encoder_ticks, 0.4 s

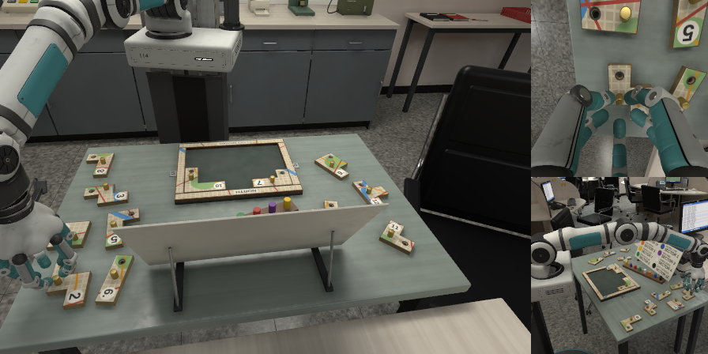R joints 3 77 37 0 67 -55, 799 -34 56, -1 0 -100, 61 79 0, 30, tips 0 -23 147, 22 -7 147, 14 19 147, -13 19 146, -22 -7 146. Torso joints 725. Base. Camera 1134 364 568, -79 -2 -62, -6 100 4
2079,2920,2467,2049,2806,1419,30,0,-23,147,22,-7,147,14,19,147,-13,19,146,-22,-7,146,725,0,0,2048

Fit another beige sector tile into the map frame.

2078,2946,2450,2048,2798,1420,19,0,-17,147,15,-5,147,10,14,147,-11,16,147,-18,-6,146,725,0,0,2048
